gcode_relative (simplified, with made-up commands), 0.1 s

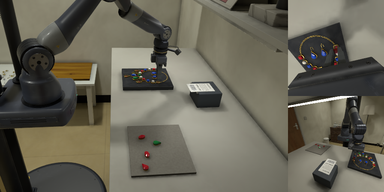R 572 223 887, 0 0 -100, -2 -100 0, 14. Base. Camera 335 -870 1428, 13 85 -51, 99 -12 4

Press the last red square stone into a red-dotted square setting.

G91 G1 X-0.2 Y-0.7 Z0.0 A0.0 B0.0 C0.0 S0.2
